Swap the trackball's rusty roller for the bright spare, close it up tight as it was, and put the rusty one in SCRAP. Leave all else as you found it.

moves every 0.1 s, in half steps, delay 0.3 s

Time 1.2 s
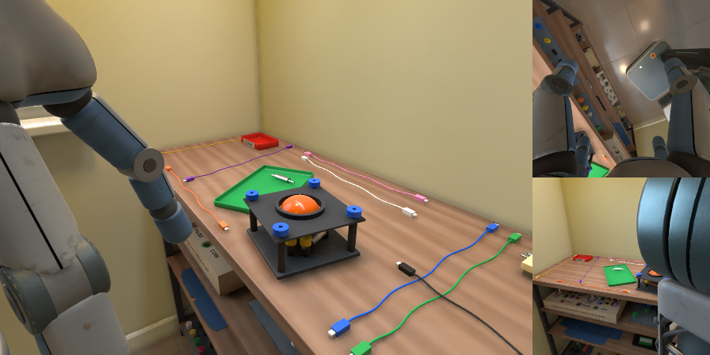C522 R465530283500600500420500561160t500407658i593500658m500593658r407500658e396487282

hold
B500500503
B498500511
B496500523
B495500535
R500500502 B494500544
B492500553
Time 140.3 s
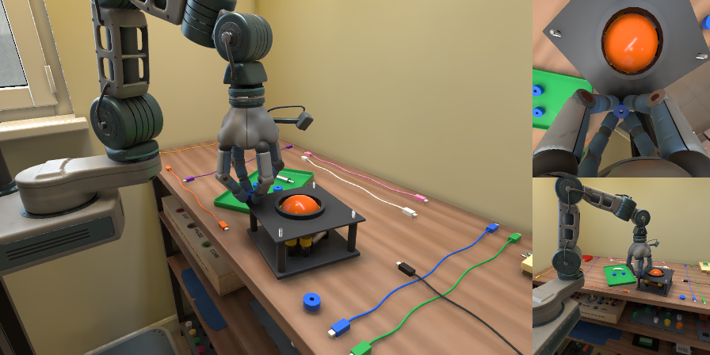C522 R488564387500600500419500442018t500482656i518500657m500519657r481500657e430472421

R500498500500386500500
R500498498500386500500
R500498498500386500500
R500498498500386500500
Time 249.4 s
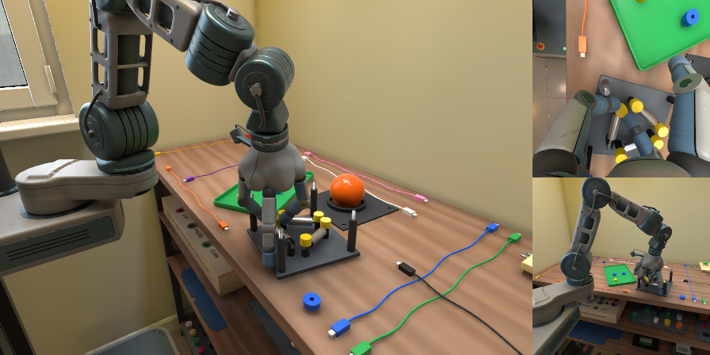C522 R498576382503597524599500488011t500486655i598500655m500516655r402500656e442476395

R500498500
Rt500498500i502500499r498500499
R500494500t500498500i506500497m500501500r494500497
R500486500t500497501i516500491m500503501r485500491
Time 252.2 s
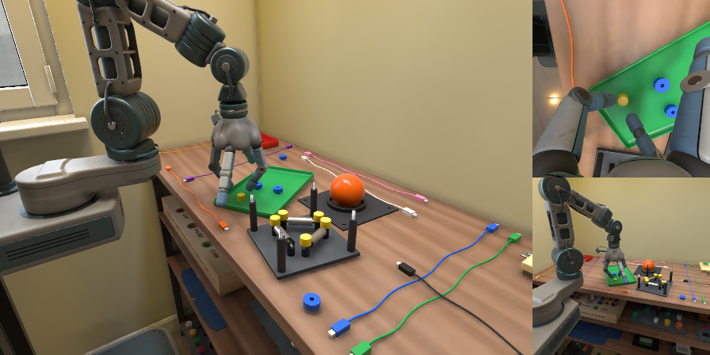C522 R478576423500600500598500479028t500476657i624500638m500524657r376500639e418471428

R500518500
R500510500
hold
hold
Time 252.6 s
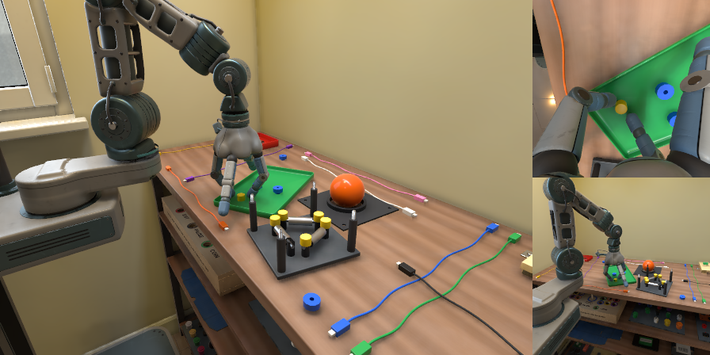C522 R479581424500600500598500479028t500476657i624500638m500524657r376500639e423471428

hold
Rt500505500m500495500
hold
Rt500505500m500495500
Rt500505500m500495500
Rt500503499m500496498
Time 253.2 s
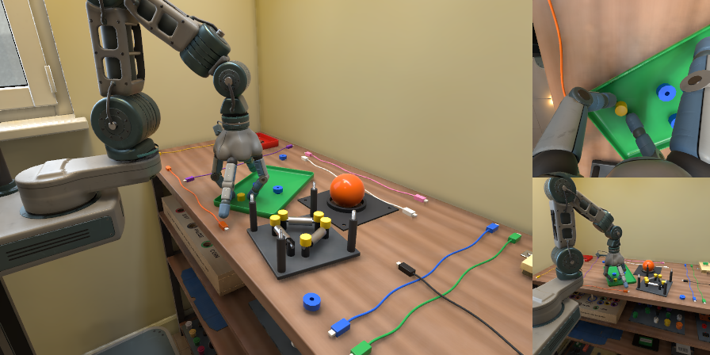C522 R479583424500600500598500479026t500478657i624500638m500523658r376500639e423471428

Rt500505497i497500503m500491496r502500502
R500498500t500507496i493500506m500488494r506500506
R500490500i493500506r507500506
R500478498i493500505r508500506
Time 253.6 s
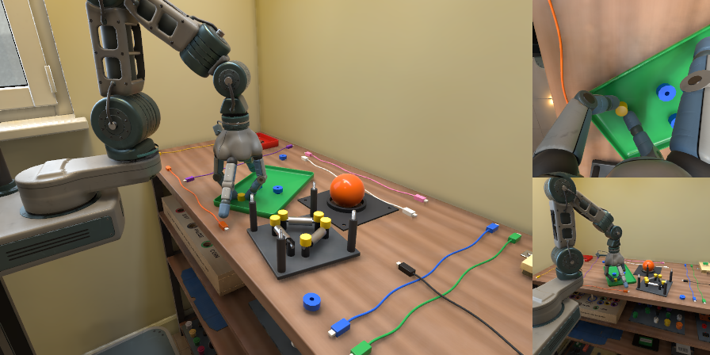C522 R479583424500600500598500479016t500483658i624500638m500518658r376500639e423471428

R503456493498496500500i493500505r507500506
R507436484498492498500i493500505r507500505
R516418466497482496500i493500505r507500505
R523410447495470497500i493500505
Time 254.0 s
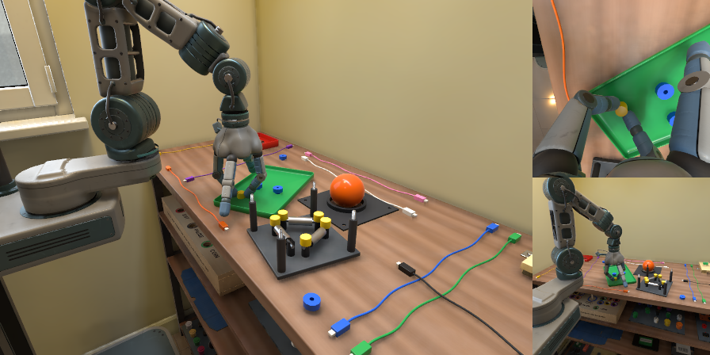C522 R479580424500600500598500479014t500484657i617500644m500517657r383500645e422471428

R529410429493460495500i493500504r505500503
R535414416491454494500i494500504
R539424405489450494500
R544436398487446494500i496500502r503500502
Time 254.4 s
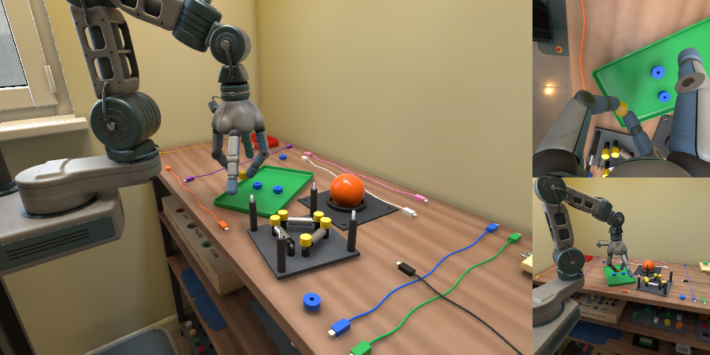C522 R482564417503600498600497493014t500484657i608500650m500517657r391500650e414471427

R547452392485440495500i499500500r503500502
R548472387483438495500
R546504390481440495500i498500501r500500499
R544538398481446495500
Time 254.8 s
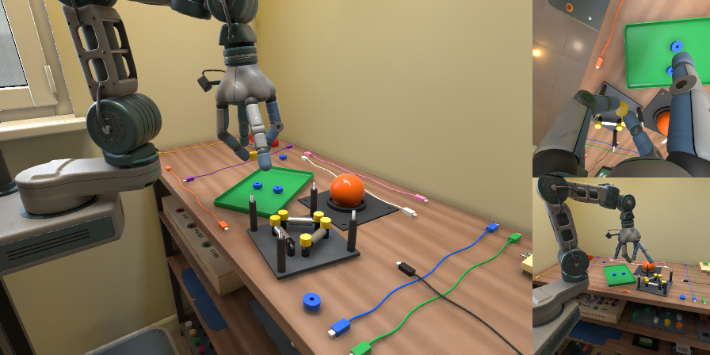C522 R490548398509599493596493529014t500484657i602500654m500517657r395500653e415471420

R534574422485458497500i497500502r501500500
R521594449489472498500i498500501r505500502
R512592475494486499500
R504576491498494498500i500500499r505500502
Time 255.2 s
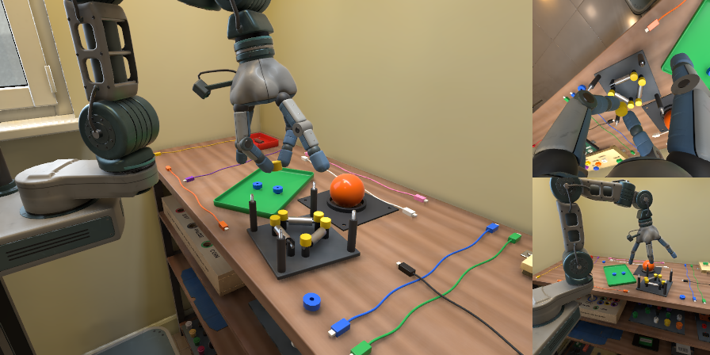C522 R499546378515598487577496563014t500484657i601500654m500517657r397500653e423471410

R500554498
R498534500i499500500
R498516502
R498506502
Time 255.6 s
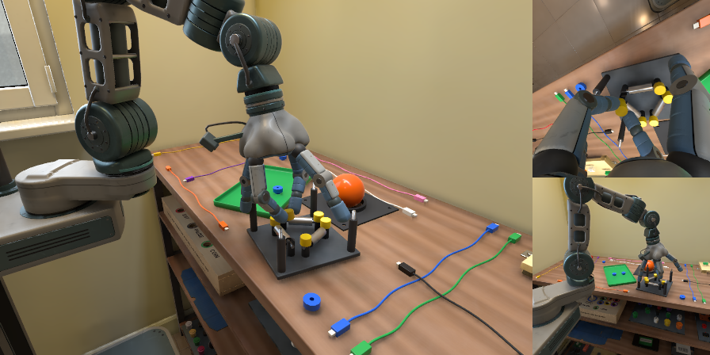C522 R503566368518597484564500577014t500484657i598500656m500517657r401500655e431472404

hold
hold
R500506500
R500512500
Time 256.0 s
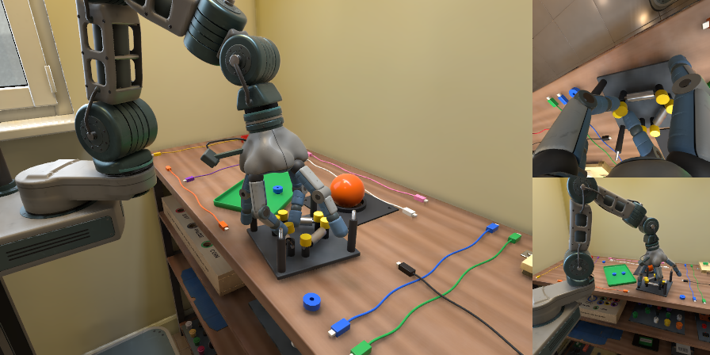C522 R503570368519597484564500577014t500484657i598500655m500517657r403500655e433472404

R500514500
R500514500
R500510500
R500506500
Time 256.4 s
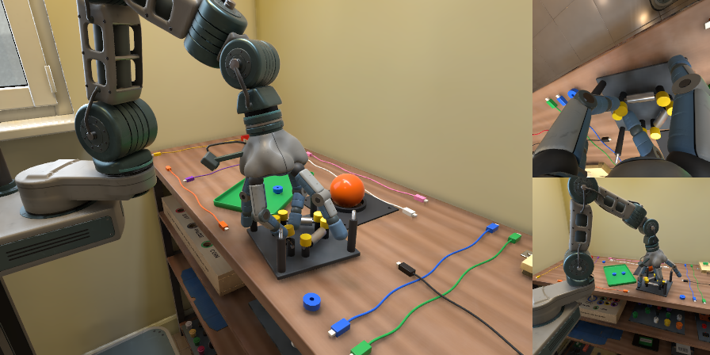C522 R503572368519597484564500577014t500484657i598500655m500517657r403500655e433472403

R500502498
R502502498
R504500497
hold
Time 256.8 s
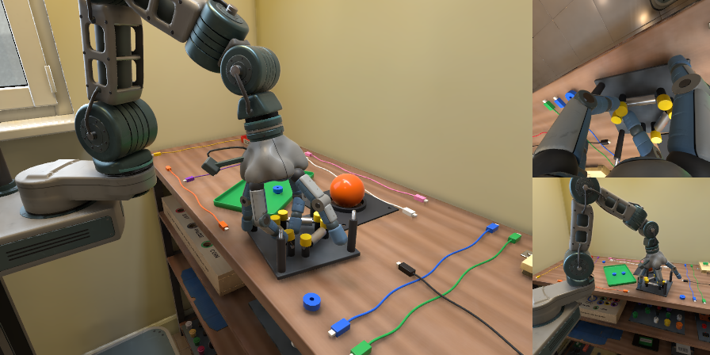C522 R503574368519597484564500577014t500484657i598500655m500517657r403500655e435473403

R502500498
R504500497
R504502497
hold
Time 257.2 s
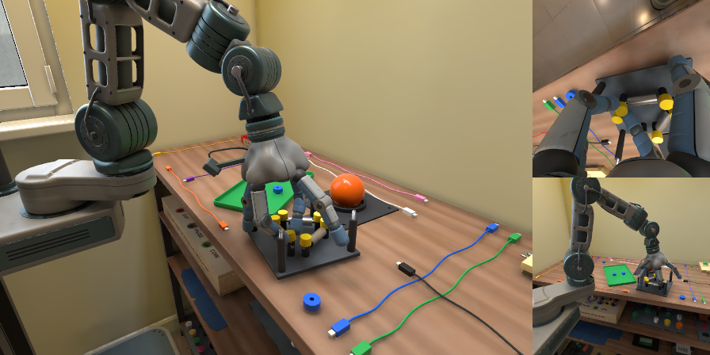C522 R503574367519597484564500577014t500484657i598500655m500517657r403500655e435473402

R502502500
R502504500
R502504500
R500504500
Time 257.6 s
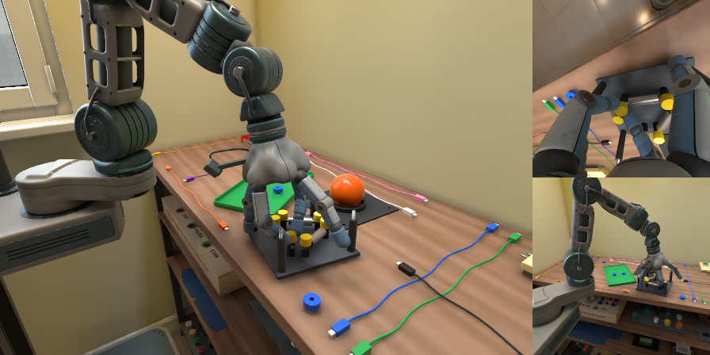C522 R504574367519597484564500577014t500484657i598500655m500517657r403500655e436473402

R500506500
hold
R500504500
hold
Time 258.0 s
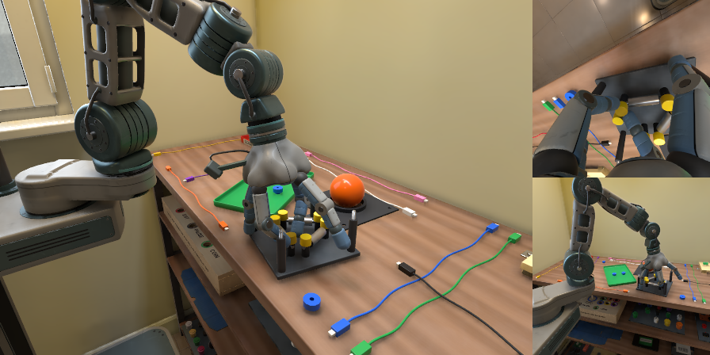C522 R504575367519597484564500577014t500484657i598500655m500517657r403500655e436473402

hold
Rt500514493i504500498m500478487r496500498
Rt500524485i505500498m500463473r495500498
Rt500530479i503500499m500456463r497500499
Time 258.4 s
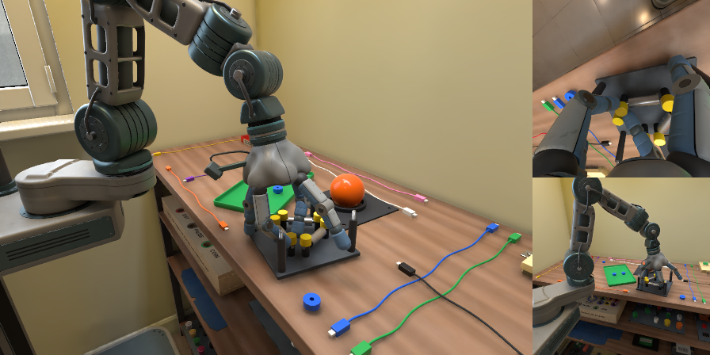C522 R504575367519597484564500577014t500484657i598500655m500516657r403500655e436473402

Rt500530479i499500501m500457463r500500501
Ri497500501r503500501
Ri497500501m500457462r503500501
R500506500i498500501
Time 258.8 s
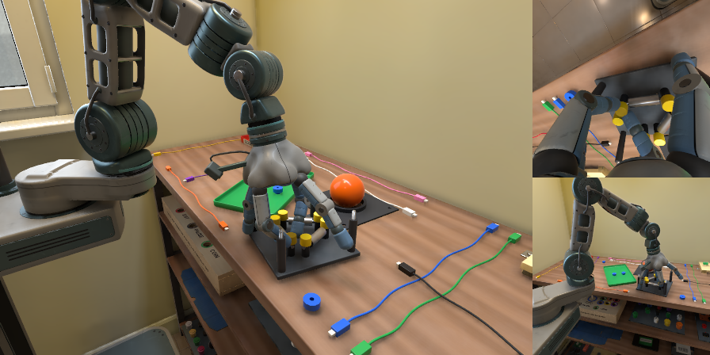C522 R504575367519597484564500577011t500485656i602500654m500515656r399500654e436473402

R500510500
R498514500
R498520500
R500524500
R500528500
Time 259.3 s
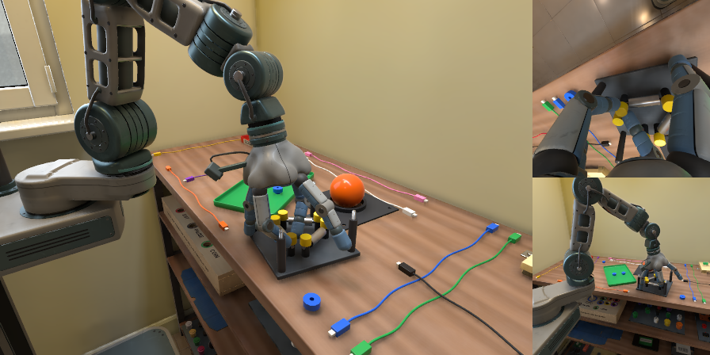C522 R504575367519597484564500577011t500485656i598500655m500515656r402500655e437473402

R500528500
hold
R500524500
R500516500
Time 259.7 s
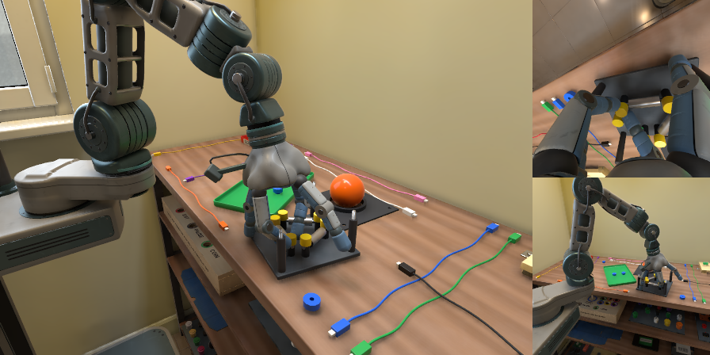C522 R504576367520597484564499577011t500485655i599500655m500515655r402500655e437473401

R500506500
R500498500
R500496500
R500496500
hold
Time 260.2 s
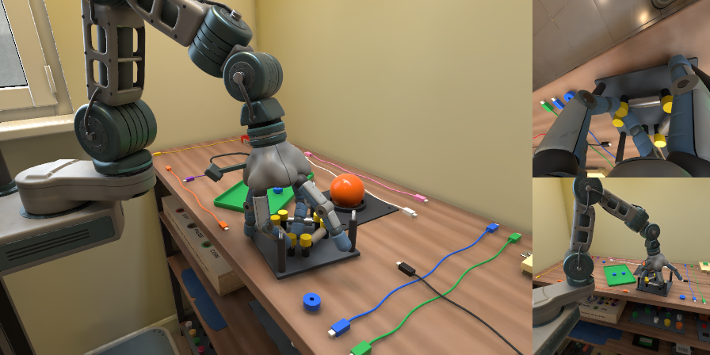C522 R504576367519597484564500577011t500485655i598500656m500515656r402500655e437473402

hold
Rt500516491m500475485
Rt500500499m500501500
Rt500498500m500502500
Rt500498500m500502500
Rm500501499
Ri502500499r498500499
